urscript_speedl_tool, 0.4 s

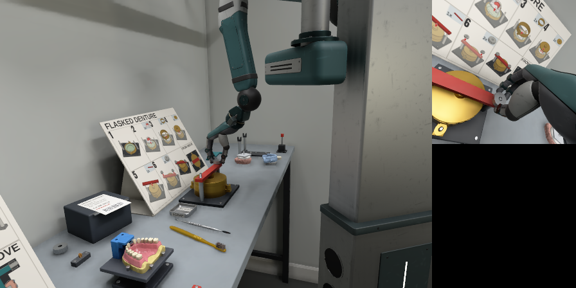R -5 265 936, -3 100 -4, -80 0 60, 19, tips 11 29 124, 25 64 125, 5 62 124. Base. Camera 364, -1 22 98, 100 4 0

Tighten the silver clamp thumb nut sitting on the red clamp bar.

speedl(in_tool([-0.002, 0.000, 0.000, -0.07, 0.41, 0.55]), a=5)
rq_move(245)
set_thumb([0.004, 0.001, -0.001])
set_index([-0.002, -0.003, -0.002])
set_middle([0.000, 0.000, 0.000])
set_base([0.000, 0.000, 0.000])
